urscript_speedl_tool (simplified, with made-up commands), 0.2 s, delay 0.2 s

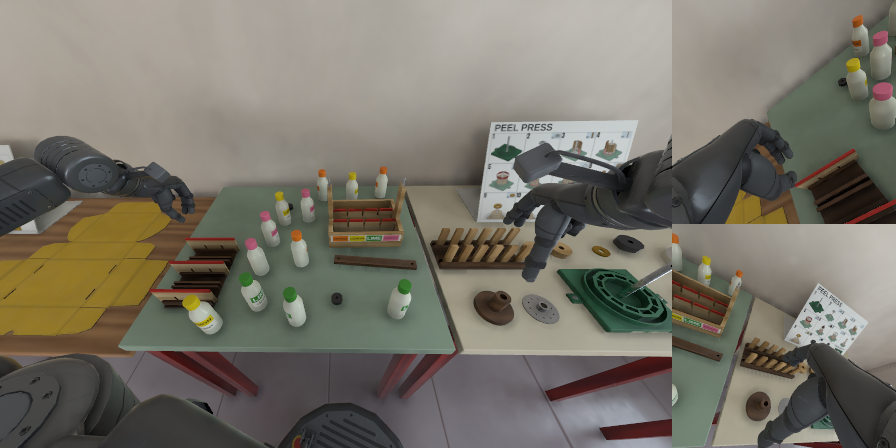R 288 272 235, 0 100 0, 35 0 94, 96, tips 15 -12 123, 24 105 124, 6 106 125, -10 40 66, -21 39 59. L -391 363 426, 1 100 1, -2 1 -100, 16, tips 15 -31 124, 24 -63 125, 6 -62 125, -10 -40 66, -22 -39 59. Base. Camera 513, -1 69 72, 100 2 0

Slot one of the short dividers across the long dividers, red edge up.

right: speedl(in_tool([-0.001, 0.002, 0.001, 0.00, 0.00, 0.00]), a=5)
right: rq_move(0)
right: set_thumb([0.000, 0.000, 0.000])
right: set_index([0.000, 0.000, 0.000])
right: set_middle([0.000, 0.000, 0.000])
right: set_ring([0.000, 0.000, 0.000])
right: set_little([0.000, 0.000, 0.000])
left: speedl(in_tool([-0.009, 0.004, 0.089, 0.00, 0.00, 0.00]), a=5)
left: rq_move(211)
left: set_thumb([0.000, 0.000, 0.000])
left: set_index([0.000, 0.000, 0.000])
left: set_middle([0.000, 0.000, 0.000])
left: set_ring([0.000, 0.000, 0.000])
left: set_little([0.000, 0.000, 0.000])
set_base([0.000, 0.000, 0.00])
